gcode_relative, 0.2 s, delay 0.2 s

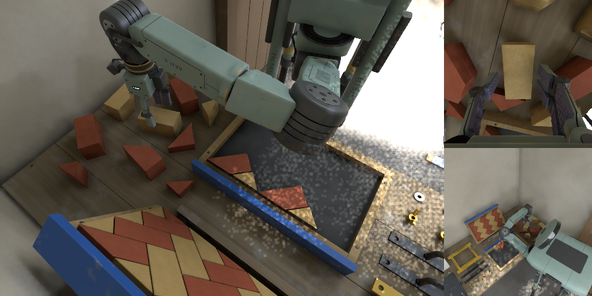R 522 -328 927, -1 0 -100, -99 -15 1, 64. Base. Camera 860 20 1454, -48 -23 -84, -42 91 -1

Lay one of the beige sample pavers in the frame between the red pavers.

G91 G1 X0.2 Y0.3 Z-1.2
